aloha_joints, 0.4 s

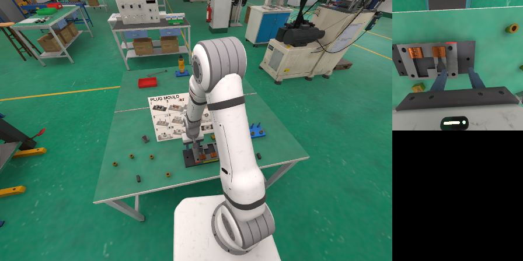R joints -17 33 126 1 21 6, 461 124 905, 0 0 -100, -18 98 0, 52. Torso joints 574. Base. Camera 0 143 1601, 64 -5 -76, -8 -100 0
[-0.299, 0.576, 2.192, 0.010, 0.371, 0.113, 0.47, 0.574, 0.000, 0.000, 0.000]

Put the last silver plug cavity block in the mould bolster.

[-0.513, 0.638, 2.030, -0.004, 0.471, 0.213, 0.47, 0.574, 0.000, 0.000, 0.000]
